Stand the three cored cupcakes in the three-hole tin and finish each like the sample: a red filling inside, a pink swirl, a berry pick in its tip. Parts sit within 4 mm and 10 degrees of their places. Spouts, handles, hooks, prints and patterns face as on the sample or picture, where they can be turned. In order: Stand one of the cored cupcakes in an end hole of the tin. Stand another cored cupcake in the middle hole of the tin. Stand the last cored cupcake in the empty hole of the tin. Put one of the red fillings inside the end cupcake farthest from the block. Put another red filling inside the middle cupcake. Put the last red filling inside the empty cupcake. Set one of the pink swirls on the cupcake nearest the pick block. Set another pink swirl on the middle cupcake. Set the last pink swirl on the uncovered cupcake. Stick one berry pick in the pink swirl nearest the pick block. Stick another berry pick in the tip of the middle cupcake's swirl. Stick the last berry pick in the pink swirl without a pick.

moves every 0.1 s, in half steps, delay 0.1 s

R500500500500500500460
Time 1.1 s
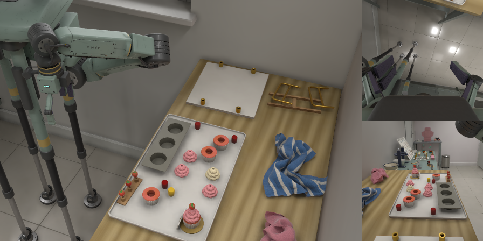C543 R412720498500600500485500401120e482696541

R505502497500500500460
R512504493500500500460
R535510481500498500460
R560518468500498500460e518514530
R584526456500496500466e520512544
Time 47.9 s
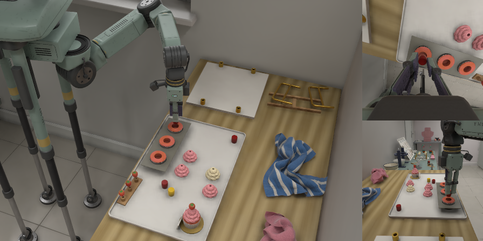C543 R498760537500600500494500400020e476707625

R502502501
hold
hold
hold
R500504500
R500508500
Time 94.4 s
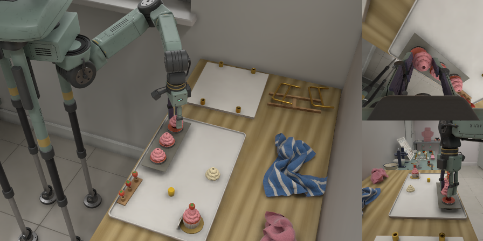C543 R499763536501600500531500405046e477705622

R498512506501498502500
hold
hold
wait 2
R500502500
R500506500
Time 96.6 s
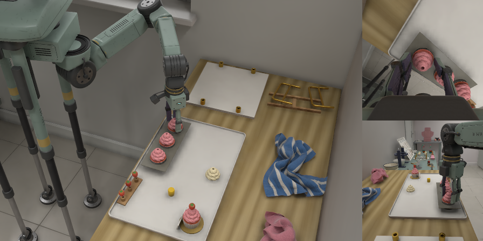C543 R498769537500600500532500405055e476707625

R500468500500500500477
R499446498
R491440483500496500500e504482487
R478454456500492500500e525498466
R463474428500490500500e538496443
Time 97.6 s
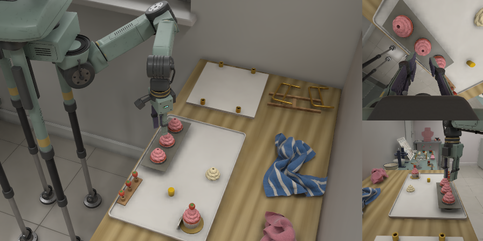C543 R486755514500600501544500410032e486703604

R448506401498486499500e532510395
R448510401498486499500
R447512398498484499500e514506389
R447514398498484499500e513522387
R452520404498486501500e506524391
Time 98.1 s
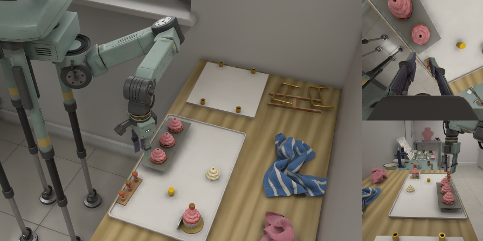C543 R472757489501600501555500417032e492703576

R457526414499488502500
R469526436498490499500
R483522468
R495516490
hold
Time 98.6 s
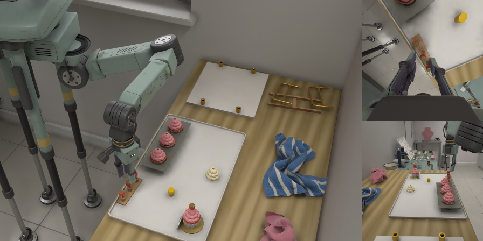C543 R462763470500600500563500423032e492707555

R502502501
hold
R500502500
hold
R500500500
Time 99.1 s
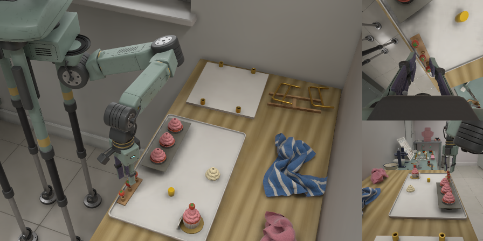C543 R462764470500600500563499422032e492707555

hold
hold
R500506500
R498514499
R498522499
R498526499502500501492
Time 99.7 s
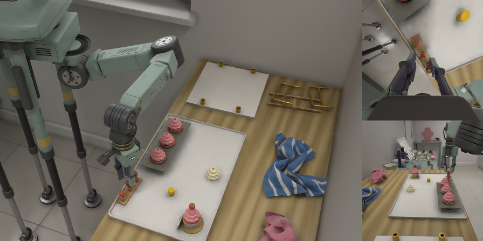C543 R462765470500600500563499422032e492708555

R500522500
R500514500
hold
hold
hold
R500500500500500500492
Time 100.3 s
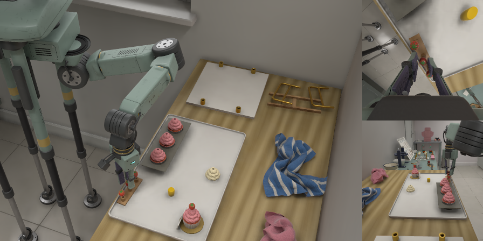C543 R461769470500600500563500422024e493710555

hold
hold
hold
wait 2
R500492500
R502480501
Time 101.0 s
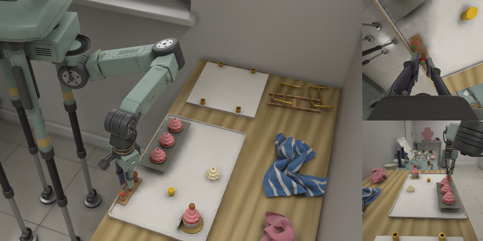C543 R461769470500600500563500422017e493710555

R503458503
R507436511
R520426529
R538430549
R551444567
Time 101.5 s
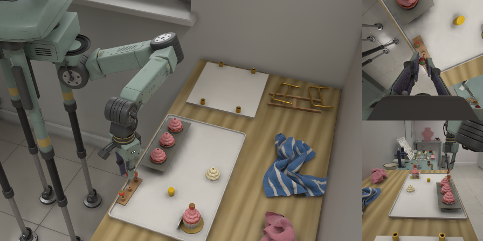C543 R463758472500600500563500422017e492704558

R555458575
R559472580500500500500
R557484580
R553496572
R545506559
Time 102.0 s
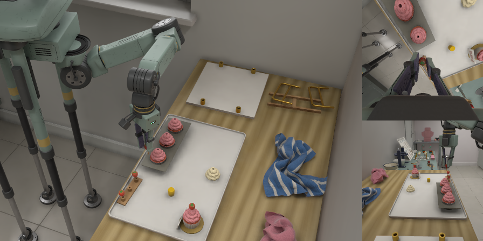C543 R478747491500600499563499422017e492703579

R526512537
R512514516
R501510502
hold
hold
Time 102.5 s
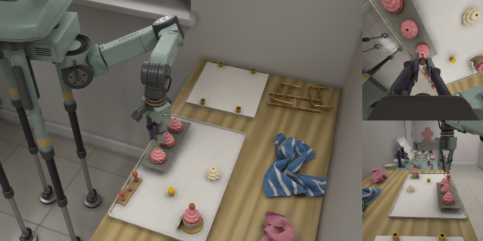C543 R484750500500600500563500422017e492706588

hold
hold
R500504500503500505500
R500508500505500510500
R501512498505500510500
R501516498504500507500
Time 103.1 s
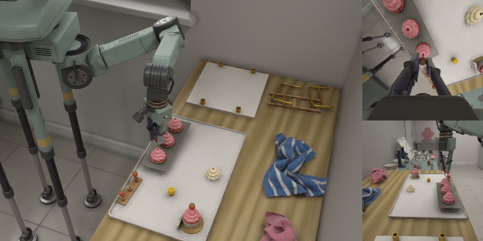C543 R484751500496600502563504423017e492707587

R500518500503500505500
R500520500
R500522500
R500520500
R500518500
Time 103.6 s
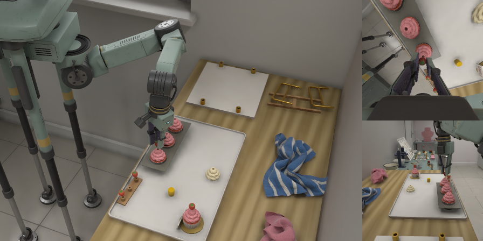C543 R484756500493600504563508423017e494710586

R500514500
R500510500
R500506500
hold
hold
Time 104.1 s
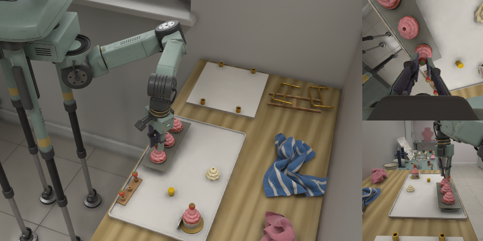C543 R484758500493600504563507423017e494711586

hold
R502500501500500500509
hold
hold
hold
R500496500
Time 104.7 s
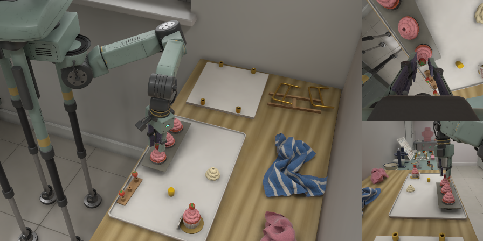C543 R484758500493600504563507423026e494711586

R498486501
R493472494500500500506
R487462481
R471466456499500498500
R455482428497500495500
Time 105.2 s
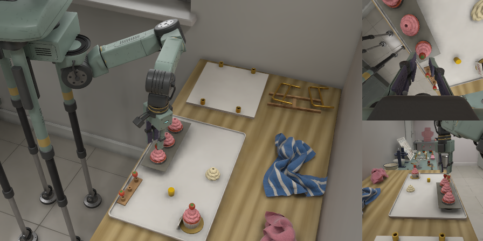C543 R482752497493600504563507423032e493708585

R441500411497500495500
R437512404497500495500
R437520404497500495500
R438526406495500494500
R439534411
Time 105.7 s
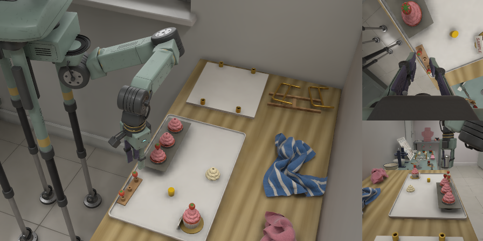C543 R467754475498600502563503423032e492704563

R448542422497500497500
R464542445497500497500
R481534471
R496520493
R500510500
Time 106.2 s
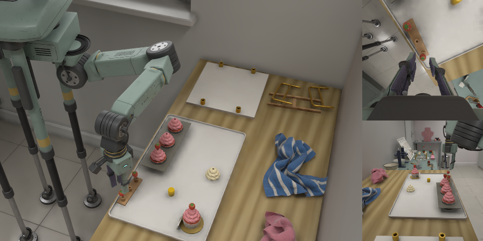C543 R457763461500600501563500423032e489706545

hold
hold
R500500500
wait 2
R500506500
R500514500
R500522500
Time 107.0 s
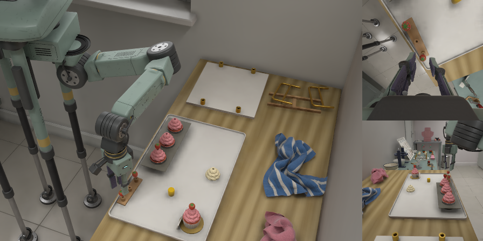C543 R457764461500600500563500423032e489707545

R500526500499502502492
R500522500
R500514500500500500500
hold
hold
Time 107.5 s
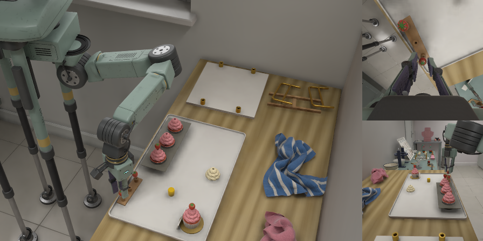C543 R457769461500600500563500422024e490710545

R500500500
R500500500500500500491
hold
hold
hold
